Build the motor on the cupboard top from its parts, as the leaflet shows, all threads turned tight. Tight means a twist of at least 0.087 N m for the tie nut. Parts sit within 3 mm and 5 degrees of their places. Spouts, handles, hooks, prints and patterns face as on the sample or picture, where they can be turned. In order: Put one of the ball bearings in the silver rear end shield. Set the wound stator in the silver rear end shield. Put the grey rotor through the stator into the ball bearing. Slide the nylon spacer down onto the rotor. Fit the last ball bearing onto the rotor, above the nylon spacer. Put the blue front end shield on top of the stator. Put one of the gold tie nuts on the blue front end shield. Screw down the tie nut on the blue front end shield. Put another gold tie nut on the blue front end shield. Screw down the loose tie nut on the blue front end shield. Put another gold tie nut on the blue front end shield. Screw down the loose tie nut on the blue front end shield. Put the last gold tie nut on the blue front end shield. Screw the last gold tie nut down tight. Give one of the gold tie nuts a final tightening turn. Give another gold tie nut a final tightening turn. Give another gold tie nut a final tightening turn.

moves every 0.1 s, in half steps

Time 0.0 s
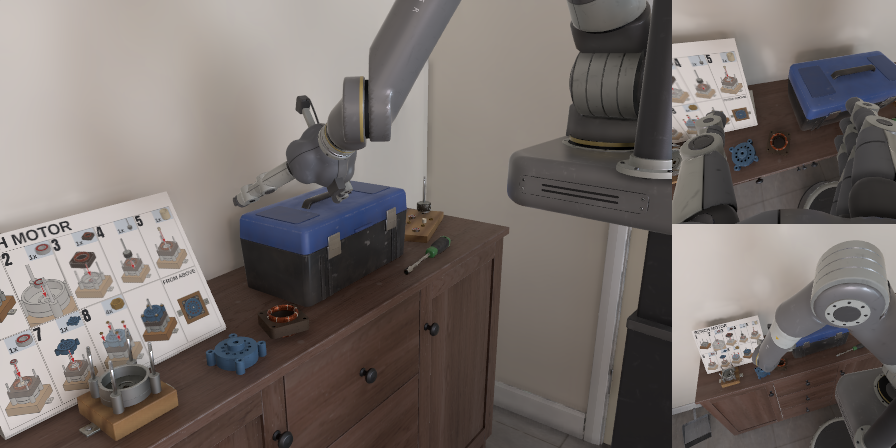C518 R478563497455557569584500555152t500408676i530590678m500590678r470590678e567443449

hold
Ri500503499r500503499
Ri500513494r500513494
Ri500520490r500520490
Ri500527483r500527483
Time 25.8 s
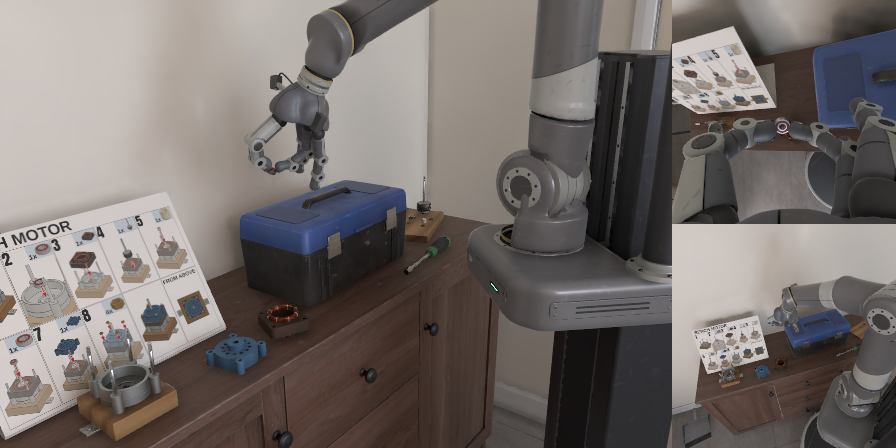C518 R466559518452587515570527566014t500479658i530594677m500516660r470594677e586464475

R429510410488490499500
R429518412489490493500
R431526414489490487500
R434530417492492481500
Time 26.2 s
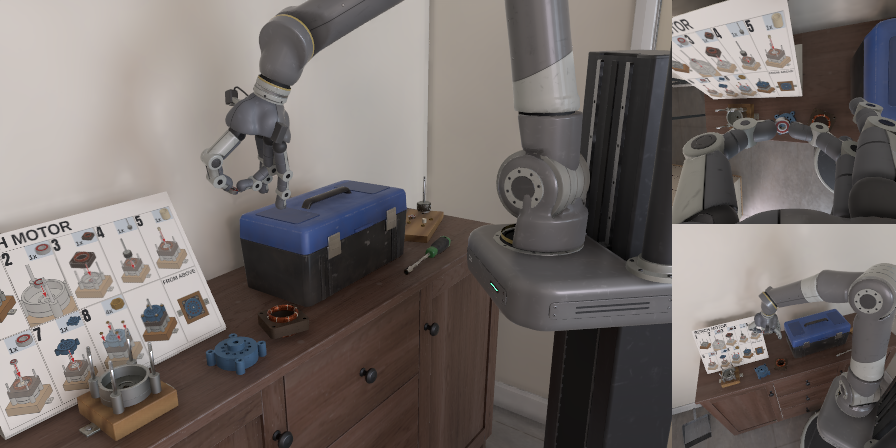C518 R450564498459591505567526569014t500479658i530594677m500516660r470594677e573464488

R438534421492494477500
R437536425494494477500
R439540427495494475500
R439544425497494474500
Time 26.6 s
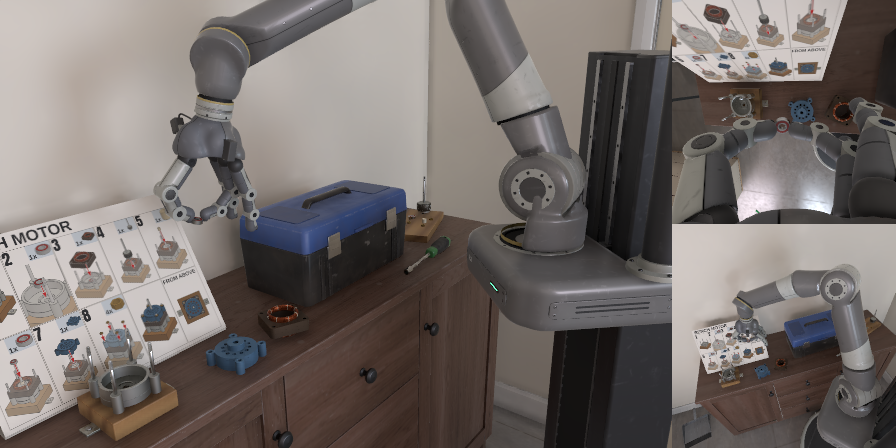C518 R437572481478598500569516571014t500479658i530594677m500516660r470594677e548472502

R438550421499494474500
R436554419501494476500
R436556419502496478500e379592467
R438556421502496484500
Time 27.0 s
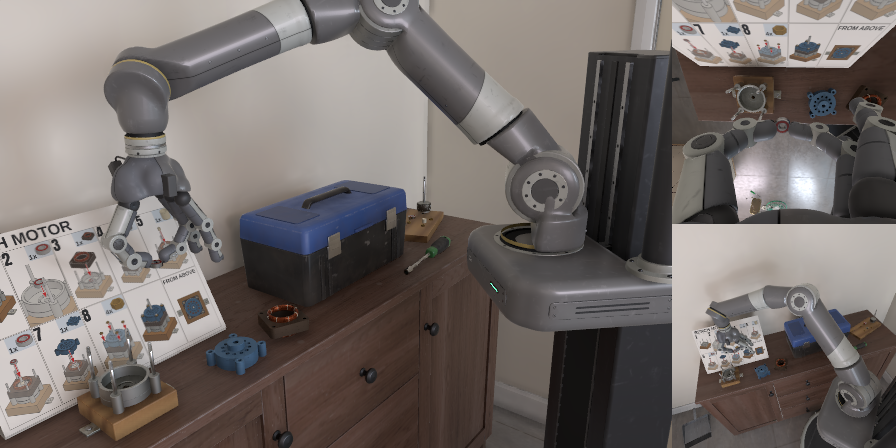C518 R423585463497600500568502574014t500479658i530594677m500516660r470594677e518490498

R440556423501496492500
R449548432500498498500
R459542447500498500500
R473534467
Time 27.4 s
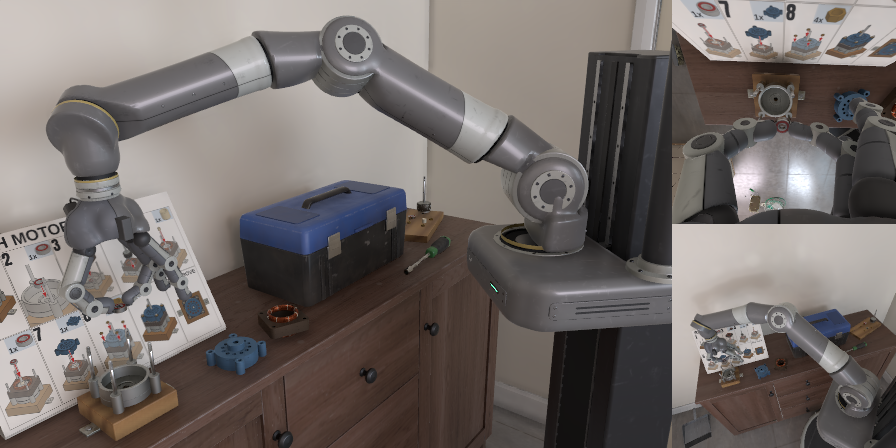C518 R413596449501600501566498575014t500479658i530594677m500516660r470594677e503508486

R484530482
R493516493
hold
hold
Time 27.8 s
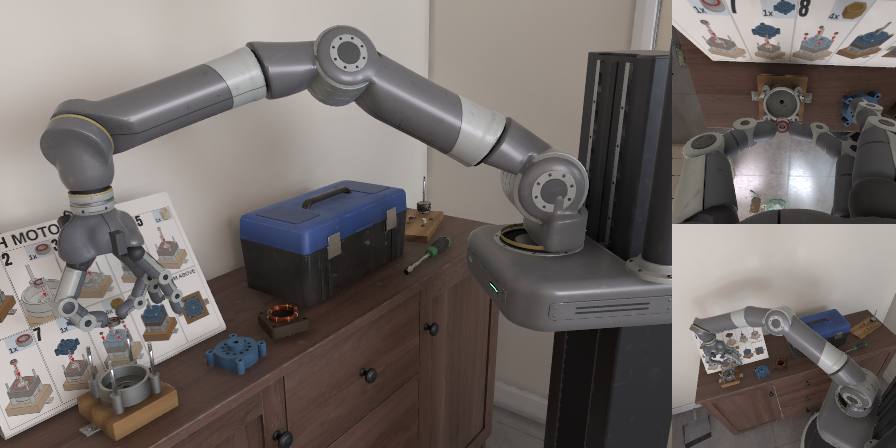C518 R412599448501600501566499575014t500479658i530594677m500516660r470594677e501511484

hold
R500500500
R502512498
R507536495500498502500
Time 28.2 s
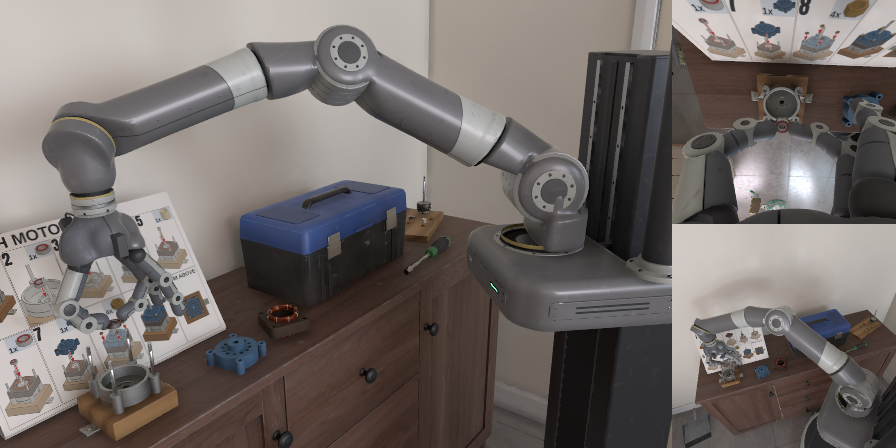C518 R412601448500600501566500575014t500479658i530594677m500516660r470594677e501511485

R507556493
R505562492498498500500e487522511
R502562496
R502560500
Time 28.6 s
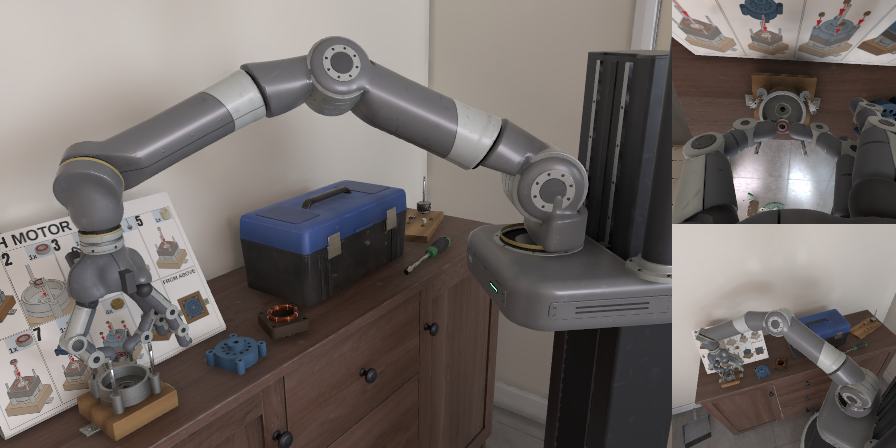C518 R413615446500600500565500576014t500479658i530594677m500516660r470594677e499515486

R502550500
R500536500
R500522500
R500508500
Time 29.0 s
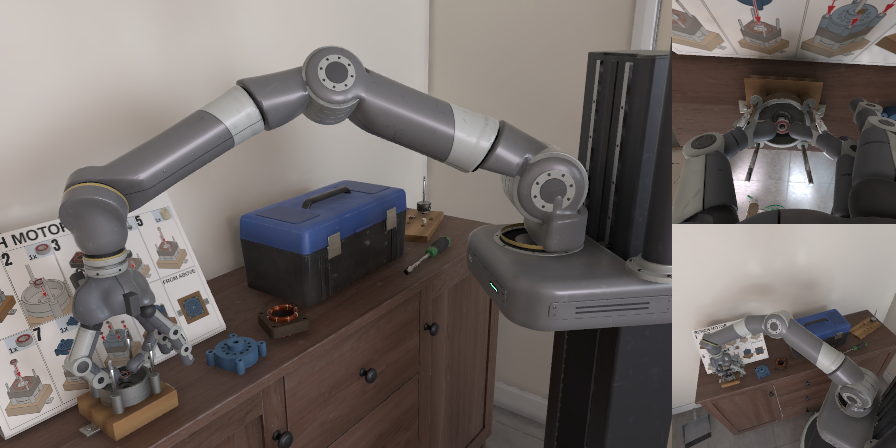C518 R413622446500600500565500576014t500479658i530594677m500516660r470594677e497519486

R500500500
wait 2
R500502500
R500506498
hold
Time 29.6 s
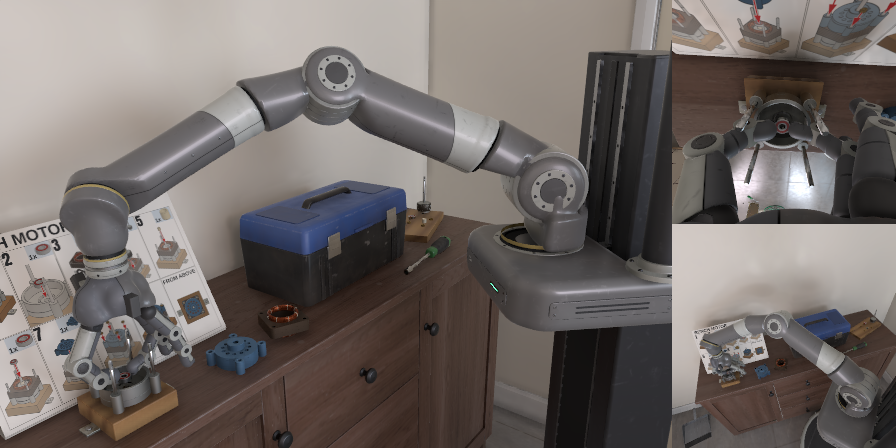C518 R413623446500600500565500576014t500479658i530594677m500516660r470594677e497519486

hold
hold
Rt500504498m500494497
Rt500501499m500498499
Rt500499500m500501500
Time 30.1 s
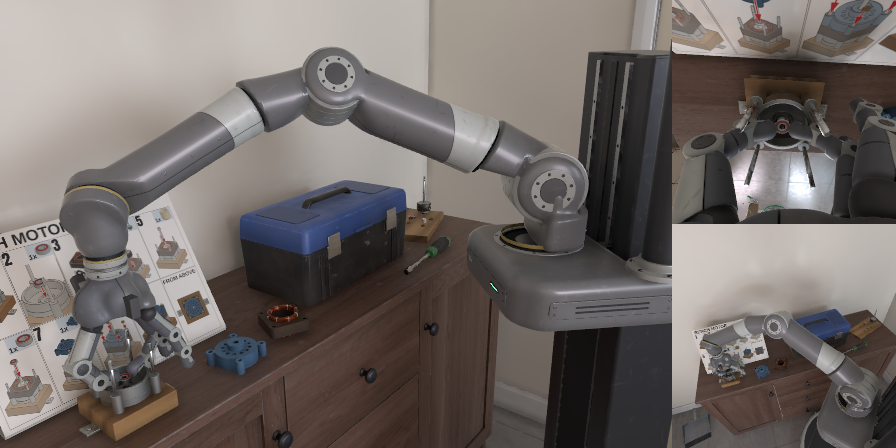C518 R413623446500600500565500576014t500479658i530594677m500516660r470594677e497519486

Rt500498500m500502500
Ri500507497m500505500r500507497
Rt500499500i500517491r500517491
Ri500519489r500519489
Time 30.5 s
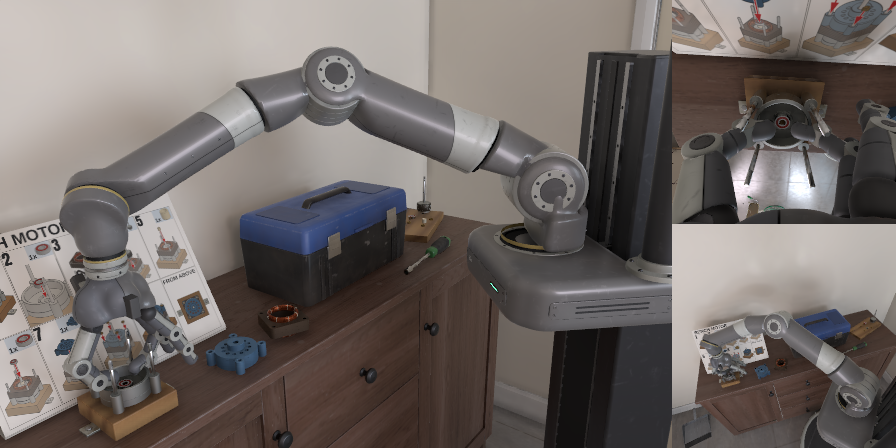C518 R413623446500600500565500576019t500477658i530605671m500519660r470605671e497519486

Ri500515490r500515490
R500498500i500509494r500509494
R500488500
R500472500i500504497r500504497
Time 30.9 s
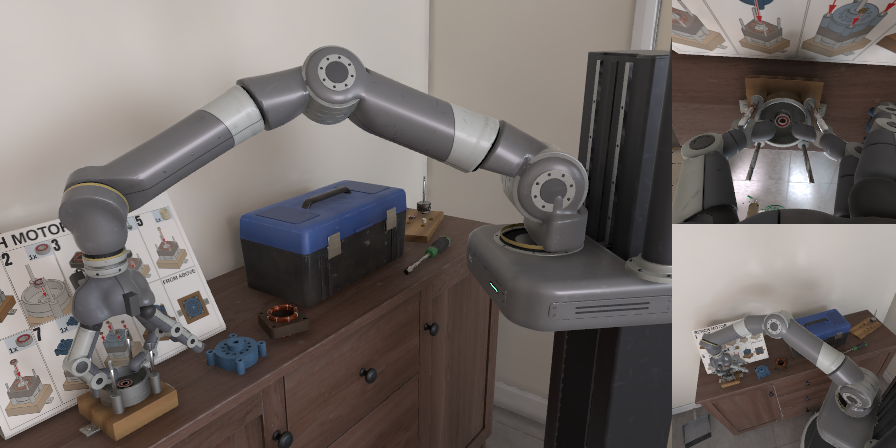C518 R413621446500600500565500576020t500477658i530618663m500520660r470618663e497518486

R500448500i500504496r500504496
R500428500i500505495r500505495e514472501
R500420500i500505496r500505496e514472501
R502426502i500504497r500504497e514474497
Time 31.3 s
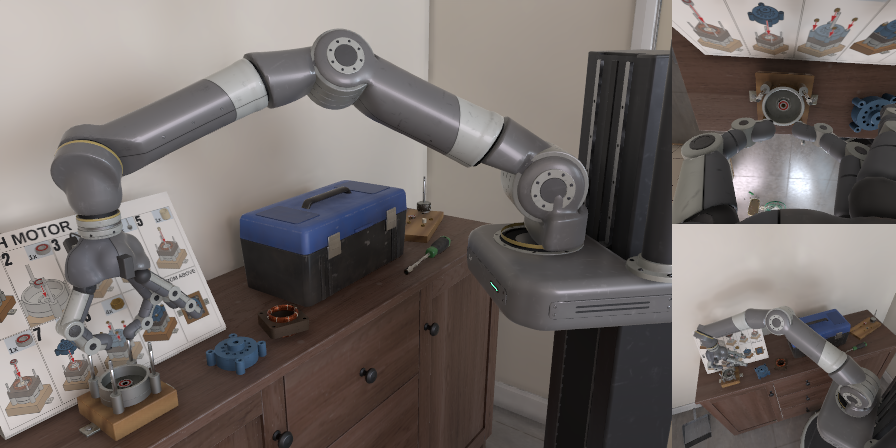C518 R413605446499600500565501576020t500477658i530624658m500520660r470624658e500512486

R500456502t500501500e508486497
R500486500
hold
hold
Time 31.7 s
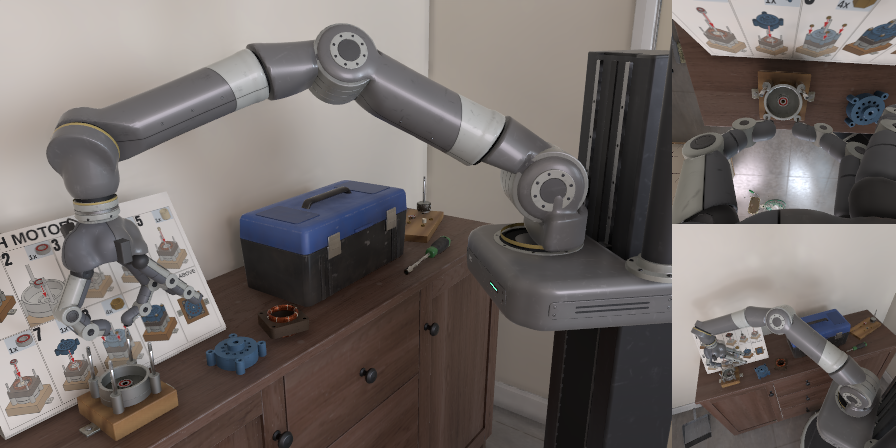C518 R413601446500600500565500576019t500478658i530625657m500520660r470625657e501510486

Rt500500501
Rt500492509i500495504m500508508r500495504
Rt500473519i500486511m500530519r500486511
Rt500447520i500478515m500548519r500478515
Rt500444510i500474515m500554509r500474515
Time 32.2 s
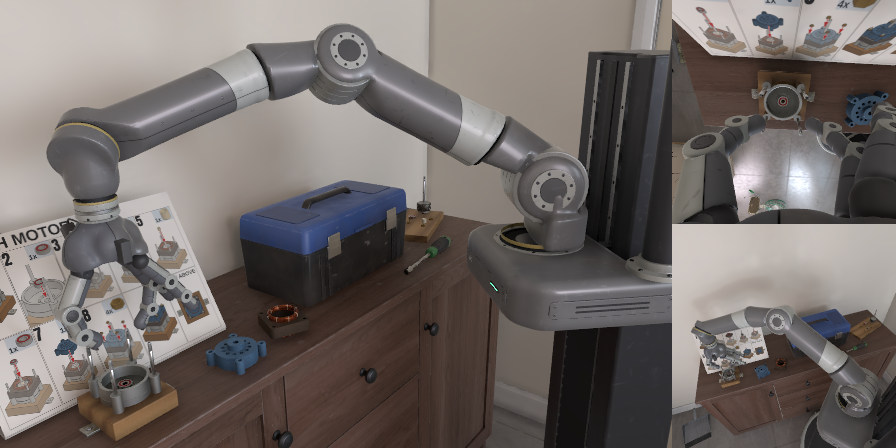C518 R413602446500600500565500576053t500463672i530616665m500539675r470616665e501510486

Rt500455500i500479511r500479511
hold
Rt500488497m500511498
hold
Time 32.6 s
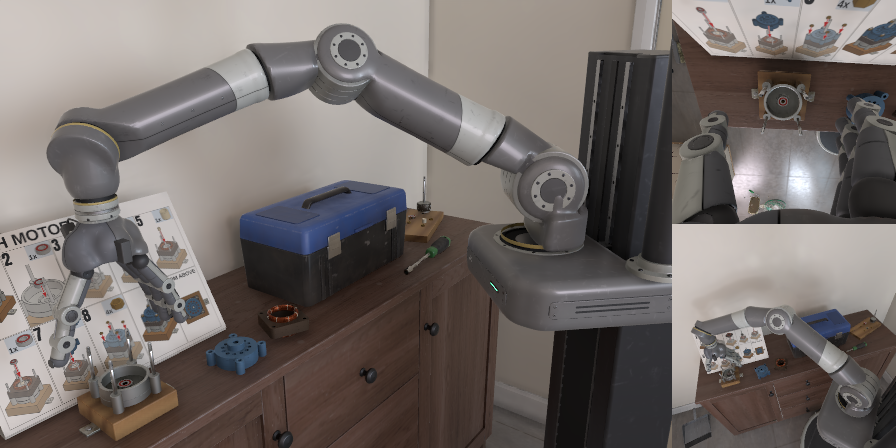C518 R413602446500600500565500576152t500409677i530592678m500586679r470592678e501510486

R500498500t500502499i500495500m500497499r500495500
R504484504t500512500i500487500m500489500r500487500
R513472513500496500500m500489500
R536474536502488504500t500509499i500489500m500490500r500489500
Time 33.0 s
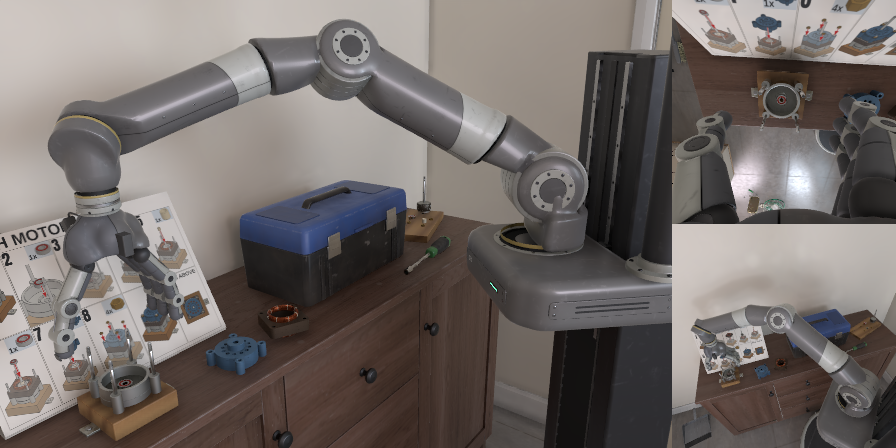C518 R414598447500600500564500577138t500418677i530579678m500579679r470579678e503508487

R556486556501478508500t500507499i500489500m500490500r500489500
R564496565499472514500t500506499i500489499m500490499r500489499
R562504563500470516500t500507499i500489499m500490499r500489499e572434566
R560512559503468514500t500507500i500490500m500490500r500490500
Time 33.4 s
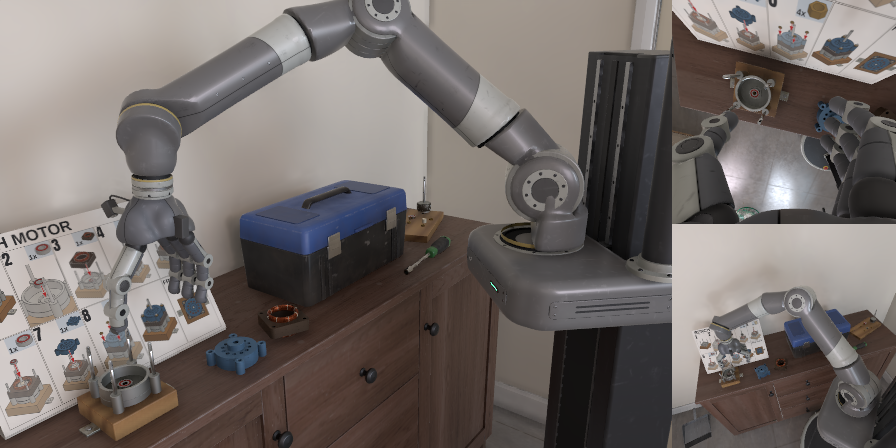C518 R427597461489599499547506588118t500425676i530566678m500566678r470566678e517492500

R556518556505466509500t500508500i500494500m500495500r500494500
R553524554506464503500t500509500m500496500
R551526552506464501500t500505500m500499500
R551524554506466501500t500501500i500497500m500497500r500497500
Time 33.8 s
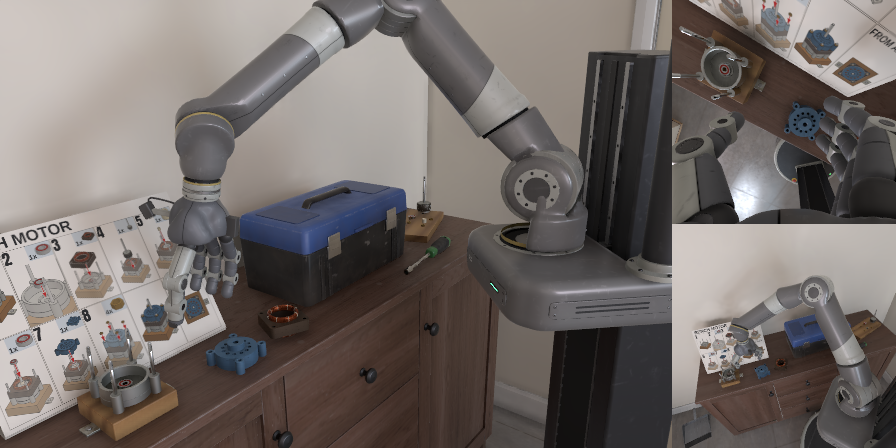C518 R439602473484599500521504598104t500434676i530560678m500561678r470560678e528485508

R553520554506464499500t500501500i500499500m500499500r500499500e534488536
R551516554506464499500t500502500i500499500m500499500r500499500e536490536
R552514556506464499500t500506500i500498500m500498500r500498500e539488532
R554514556504464496500t500503500i500500501m500499500r500500501
